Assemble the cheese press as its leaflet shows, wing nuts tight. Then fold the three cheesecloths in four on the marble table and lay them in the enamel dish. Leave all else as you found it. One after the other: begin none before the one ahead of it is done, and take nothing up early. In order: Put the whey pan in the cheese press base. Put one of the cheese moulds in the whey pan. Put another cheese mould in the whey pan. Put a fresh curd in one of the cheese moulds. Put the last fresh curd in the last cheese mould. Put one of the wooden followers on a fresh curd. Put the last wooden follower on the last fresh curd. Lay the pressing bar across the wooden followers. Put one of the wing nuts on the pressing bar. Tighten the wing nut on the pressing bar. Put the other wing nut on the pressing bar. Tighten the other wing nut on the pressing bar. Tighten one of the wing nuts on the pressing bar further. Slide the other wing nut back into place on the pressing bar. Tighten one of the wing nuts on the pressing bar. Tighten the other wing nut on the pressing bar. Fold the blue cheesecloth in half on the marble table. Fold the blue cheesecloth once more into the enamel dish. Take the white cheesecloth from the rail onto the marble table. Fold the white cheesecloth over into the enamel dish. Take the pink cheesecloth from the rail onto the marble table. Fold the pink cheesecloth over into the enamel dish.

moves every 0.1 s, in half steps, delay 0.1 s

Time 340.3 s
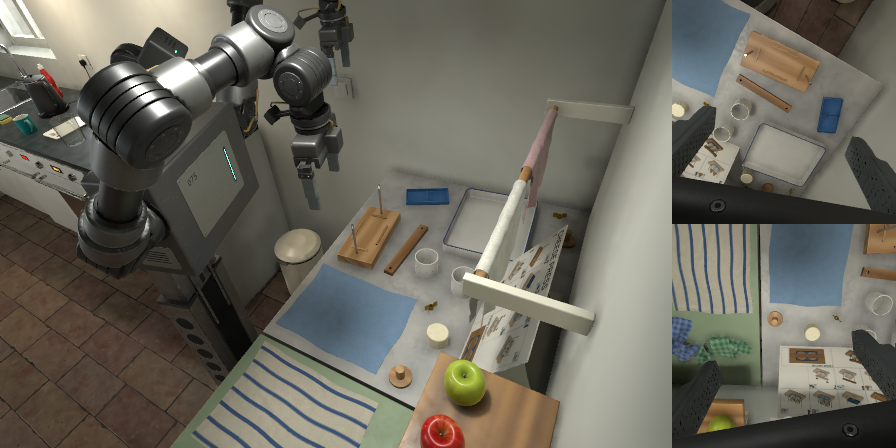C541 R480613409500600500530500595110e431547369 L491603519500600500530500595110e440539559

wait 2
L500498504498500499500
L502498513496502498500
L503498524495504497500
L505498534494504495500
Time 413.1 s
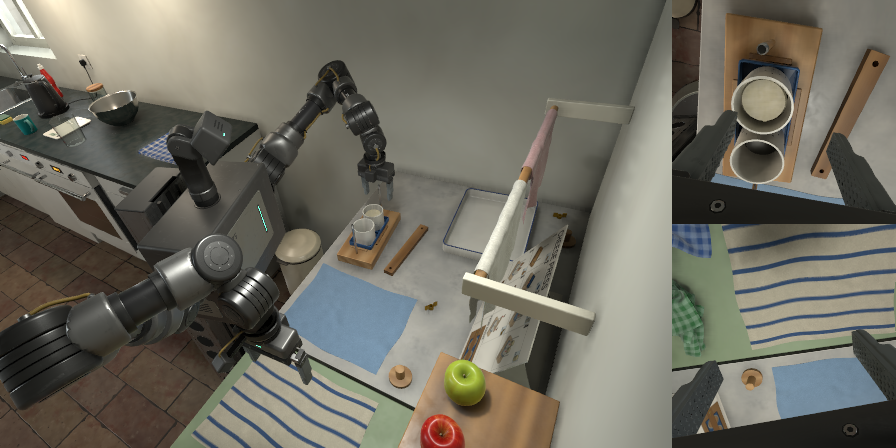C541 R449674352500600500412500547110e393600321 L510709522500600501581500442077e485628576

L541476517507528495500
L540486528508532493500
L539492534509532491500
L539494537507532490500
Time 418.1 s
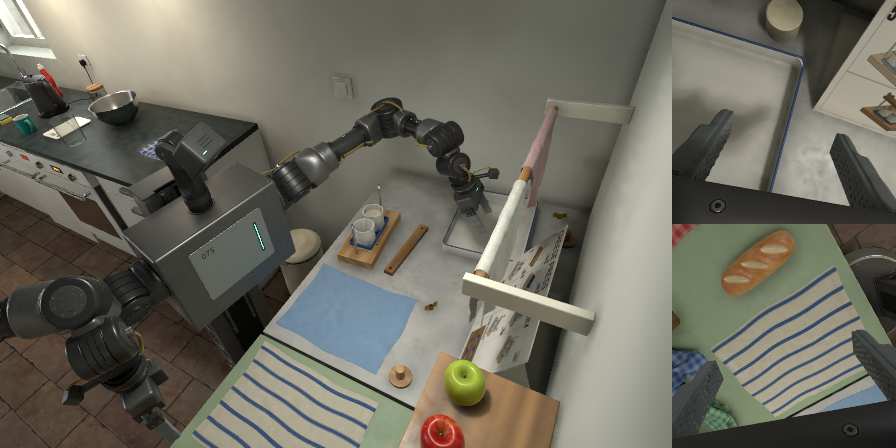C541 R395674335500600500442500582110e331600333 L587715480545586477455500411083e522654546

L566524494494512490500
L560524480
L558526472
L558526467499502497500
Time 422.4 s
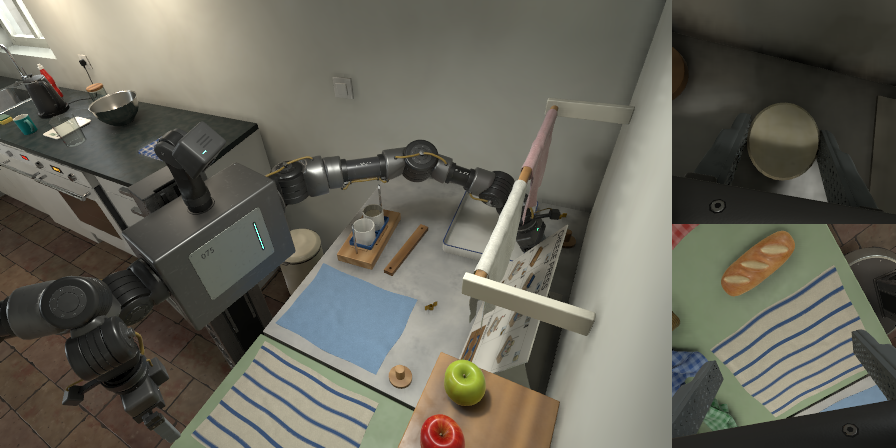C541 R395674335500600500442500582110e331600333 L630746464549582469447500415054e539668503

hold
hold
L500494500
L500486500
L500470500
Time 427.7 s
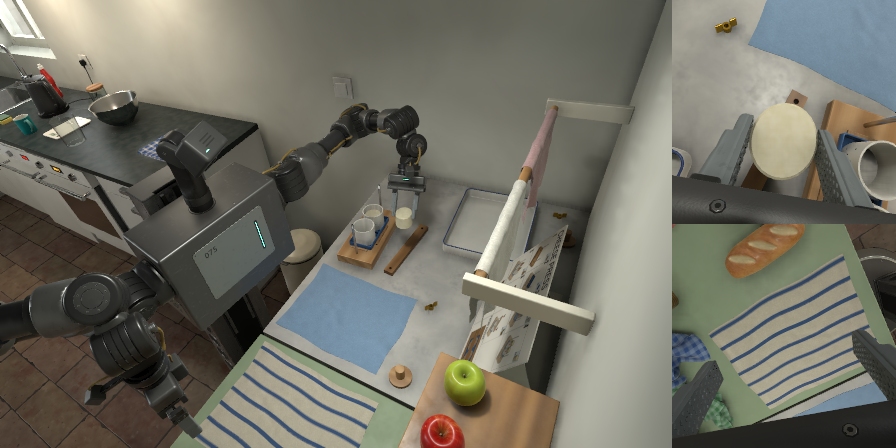C541 R405674336500600500435500576110e342599330 L524710491479582447407499536051e498666572

R506500501 L507500470500506500500 B500500519
R504500500 L509500466500506500500 B500500521
R504500500500498500500 L508500463500508500500 B500500522
R506500501 L509498462500508500500 B500500523
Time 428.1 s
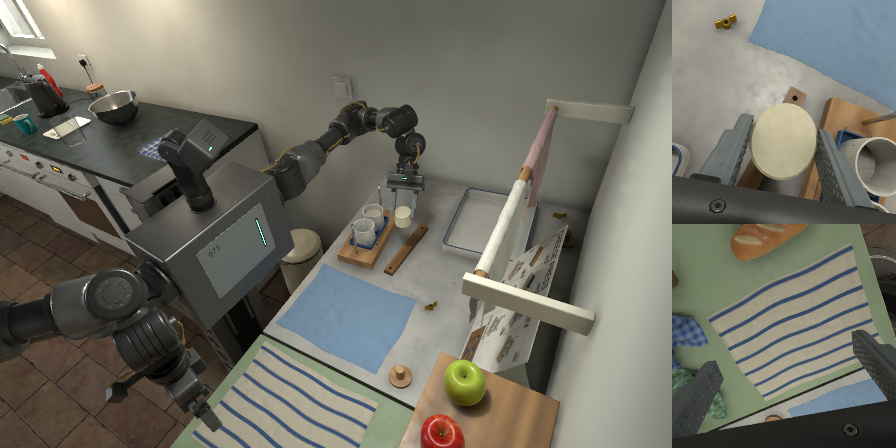C541 R414674338500600500430500572110e351599327 L524710492479582447406499535051e497664574

L510498460498508499500 B500500524
R504500502 L512498456498508499500 B500500525
L511500454500510500500 B500500525
R502498501 L511500454500510500500 B500500525
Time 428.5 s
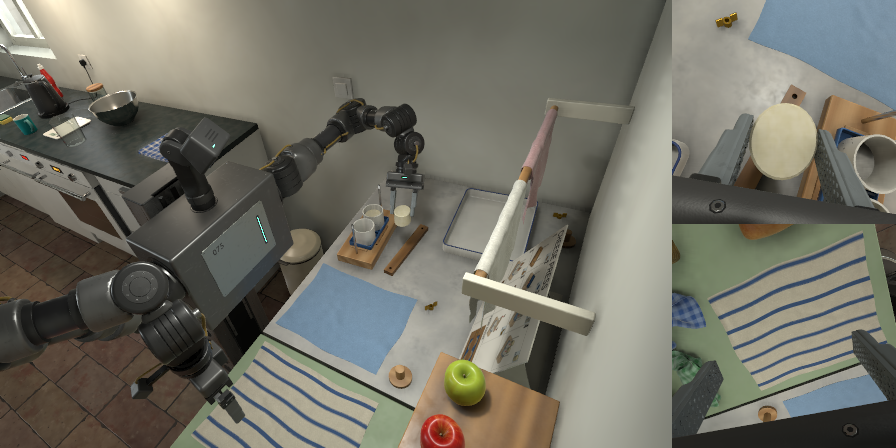C541 R422674340500600500426500567110e358599326 L524710493480582446406500534051e496663576

L510498451500510500500 B500500526
R502500501500498500500 L510498451500510500500 B500500526
L513498450500510500500 B500500526
L513500450500510500500 B500500526
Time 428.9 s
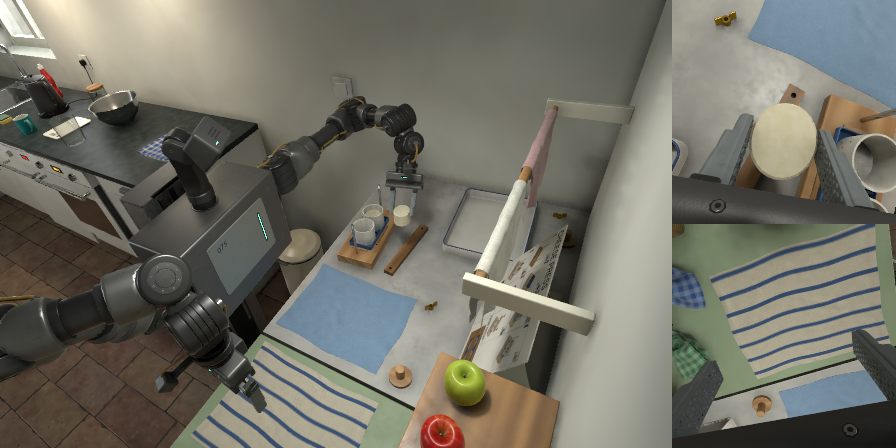C541 R430674343500600500421500561110e368599324 L524710494480582446406499534051e496661577

L512500452498510499500 B500500525
R498500499 L512498452499510497500e535488464 B500500525
R496500498 L512498452501510498500 B500500524
L512498452500510500500 B500500523
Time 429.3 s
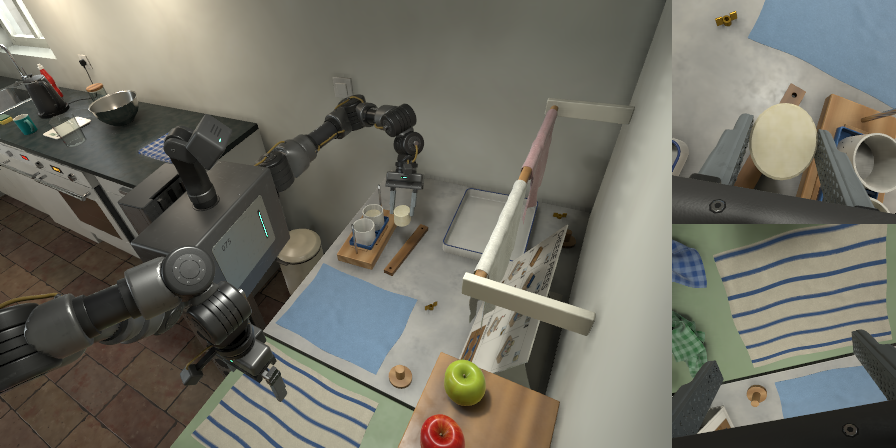C541 R439674347500600500416500554110e380599323 L524710494481582446406500534051e496659577

R496500498500502500500 L510500451500510500500 B500500522
R496500498 L511500454500510500500 B500500521
R496500498 L511498458500508500500 B500500519
R495500497 L510498460500508500500 B500500518
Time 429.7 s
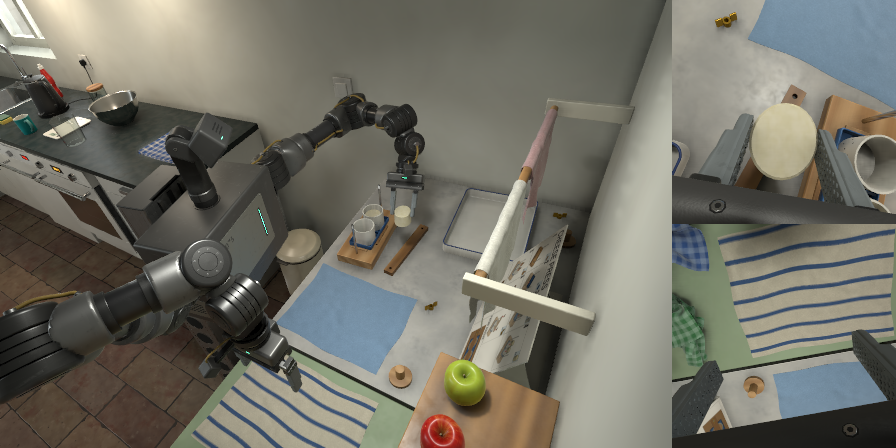C541 R445674350500600500413500550110e388599323 L524710493480582447406500535051e496658576

R495500497501502498500 L507498461500508500500 B500500517
R495500497 L508498463500508500500 B500500516
R495500497500502500500 L508498468498506499500 B500500513
R493498496 L507498470498506499500 B500500512
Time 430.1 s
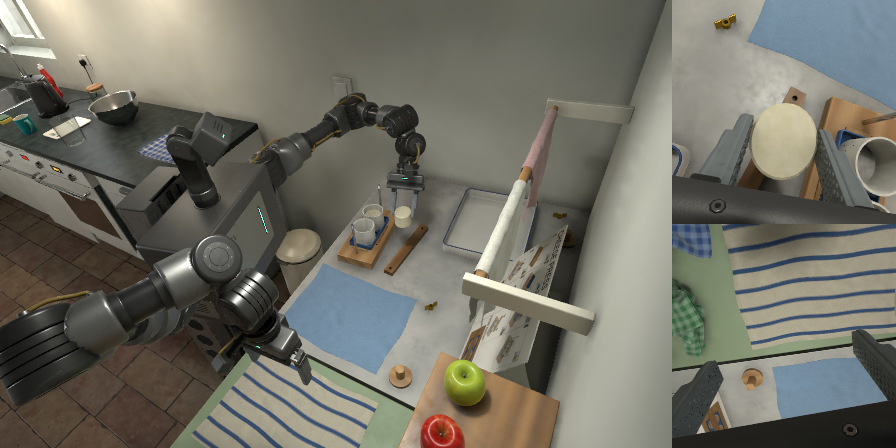C541 R449674352501600500412500547110e393599322 L524710492479582447406500535051e496657574

R493498496500502500500 L506500471500506500500 B500500510
R493500496 L506500476 B500500508
R491502495500502500500 L504500480500504500500 B500500506
R491500495 L502498483
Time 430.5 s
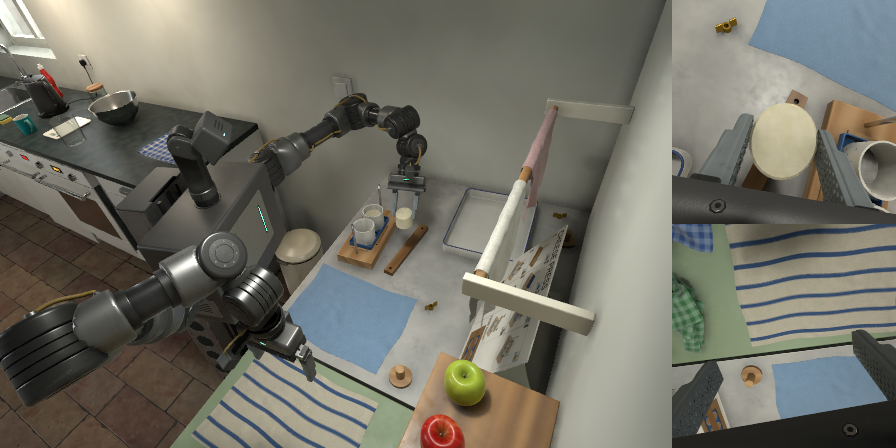C541 R450674353500600500411500546110e395600321 L525710490479582447407500536051e497657573

R491498495500502500500 L502498488500504500500 B500500502
R493498496 L503498490
R493500496500502500500 L502500492
L501500494
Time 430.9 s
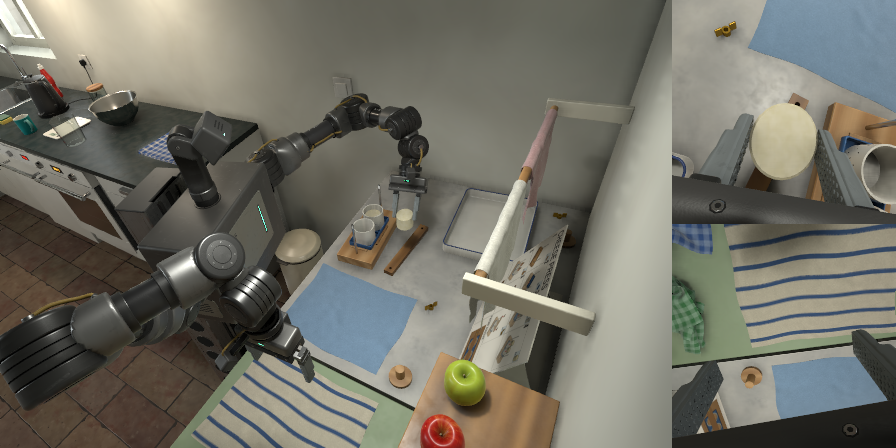C541 R449674352501600500411500546110e394600321 L525710488478582447407500538051e498657571

R496500498
hold
R500500500
L498498499
hold
